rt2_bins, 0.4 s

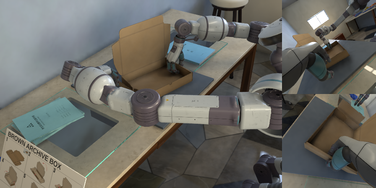R 767 -194 42, -8 -29 -95, 25 92 -30, 5, tips 22 49 151, 30 74 152, 6 76 152. L 887 257 130, -9 -37 -92, 24 89 -38, 38, tips 21 -29 153, 29 -86 155, 6 -87 154. Base. Camera -128 1264 1102, 51 -63 -59, -79 -61 -4

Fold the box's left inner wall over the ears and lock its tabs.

0 128 128 128 128 128 128 255 128 128 128 128 128 128 128 128 128 130 135 118 124 130 128 195 128 122 127 128 133 127 128 129 127 128 128 128
